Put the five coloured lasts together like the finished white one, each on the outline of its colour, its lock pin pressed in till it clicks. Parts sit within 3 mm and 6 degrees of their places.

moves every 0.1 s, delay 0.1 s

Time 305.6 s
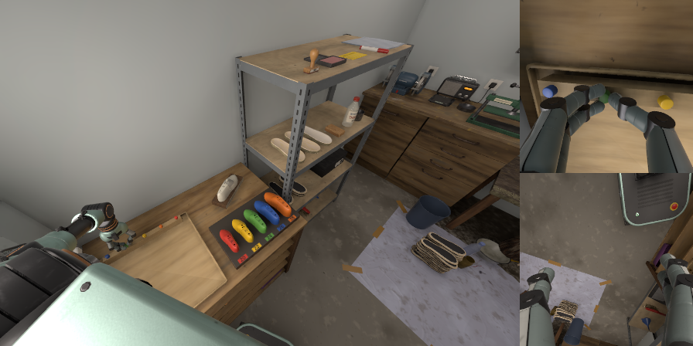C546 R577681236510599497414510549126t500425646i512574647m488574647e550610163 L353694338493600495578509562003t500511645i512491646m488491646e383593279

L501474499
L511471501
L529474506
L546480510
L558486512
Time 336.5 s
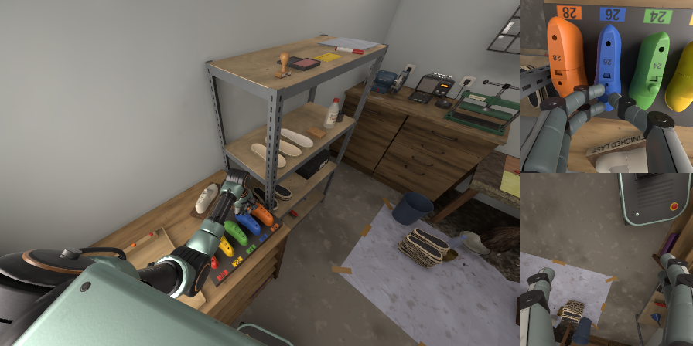C546 R576681236510600497414510549126t500425646i512574647m488574647e549610163 L485676367506600506427508432003t500511645i512490646m488492646e454622289

L499504499
L499505499
L499505499
L500505499
L500505499
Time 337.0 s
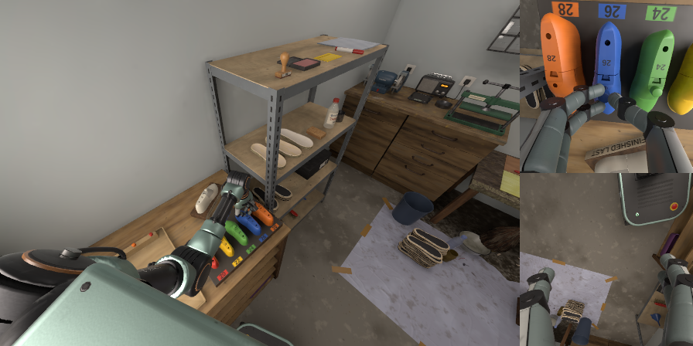C546 R576681236510600497414510549126t500425646i512574647m488574647e549610163 L485679367505600506427508432003t500511645i512490646m488492646e454622289

L500505499
L500505499
L500503499
L499501499
L499501499
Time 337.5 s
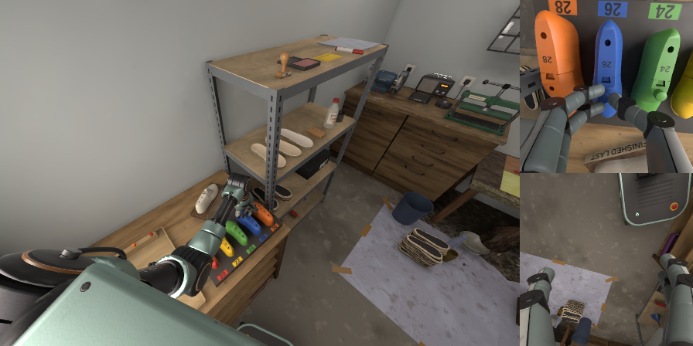C546 R576681237509600497414510549126t500425646i512574647m488574647e549610163 L485681367505600506427508432003t500510645i512490646m488492646e454622289

hold
hold
L499504499
L499507499
L499509499
L499510498499500500500
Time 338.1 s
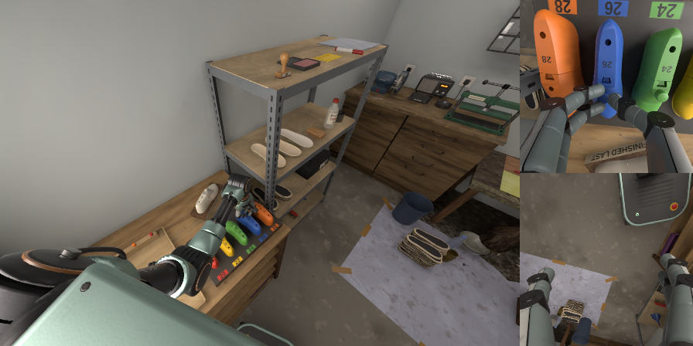C546 R576681237510600497414510549126t500425646i512574647m488574647e549610163 L485682368506600506427508432002t500510644i512490646m488492646e454622290

L499512498
L499513499
L499512499
L499510498
L498510498
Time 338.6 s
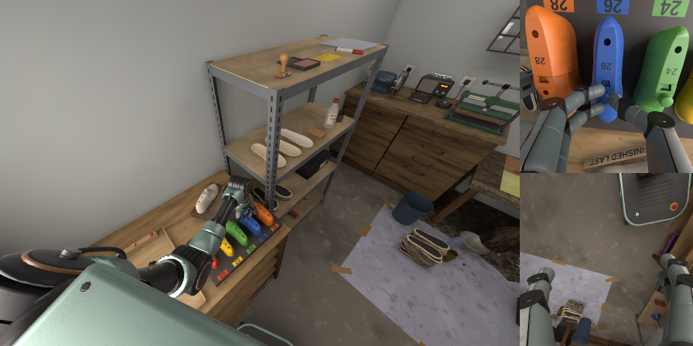C546 R576681237510600497414510549126t500425646i512574647m488574647e549610163 L485685368506600506427508432002t500510644i512490646m488492645e454622290

hold
hold
L499507498m500506498
L499504498t500496498i500503499m500502499
L499503498t500504500i500497500m500495500
L499501498t500509501i500492501m500490501
